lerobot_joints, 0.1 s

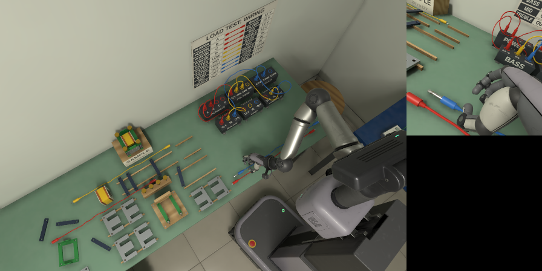R joints 98 27 37 135 4 68 -16, 367 12 41, 10 47 -88, 99 -17 2, 10, tips 15 23 90, 15 55 92, 5 36 63, -8 34 55. Torso joints 796. Base. Camera 224 442 1329, 28 -28 -92, -68 -73 1
{"j1.pos": 98.1, "j2.pos": 26.9, "j3.pos": 37.0, "j4.pos": 134.7, "j5.pos": 4.0, "j6.pos": 67.6, "j7.pos": -16.2, "grip.pos": 13, "thumb_x.pos": 14.5, "thumb_y.pos": 23.0, "thumb_z.pos": 90.5, "index_x.pos": 14.7, "index_y.pos": 55.4, "index_z.pos": 91.8, "middle_x.pos": 5.2, "middle_y.pos": 36.3, "middle_z.pos": 62.7, "ring_x.pos": -8.3, "ring_y.pos": 33.9, "ring_z.pos": 55.2, "t1.pos": 796.0, "forward.pos": 0.0, "left.pos": 0.0, "turn_left.pos": 0.0}

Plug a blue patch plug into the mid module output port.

{"j1.pos": 98.1, "j2.pos": 26.9, "j3.pos": 37.1, "j4.pos": 134.7, "j5.pos": 4.1, "j6.pos": 67.3, "j7.pos": -16.2, "grip.pos": 13, "thumb_x.pos": 14.7, "thumb_y.pos": 23.4, "thumb_z.pos": 90.6, "index_x.pos": 14.7, "index_y.pos": 55.5, "index_z.pos": 91.8, "middle_x.pos": 5.5, "middle_y.pos": 37.0, "middle_z.pos": 63.1, "ring_x.pos": -8.5, "ring_y.pos": 33.9, "ring_z.pos": 54.5, "t1.pos": 796.0, "forward.pos": 0.0, "left.pos": 0.0, "turn_left.pos": 0.0}
